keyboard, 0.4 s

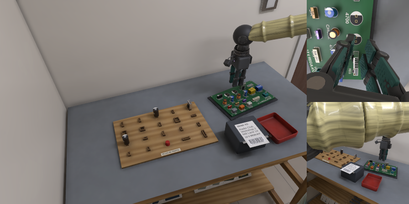R 335 686 905, 1 100 0, -17 0 98, 21. Base. Camera 766, -6 65 75, 100 9 0

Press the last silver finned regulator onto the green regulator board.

> a88 r2 s35 e32 z2
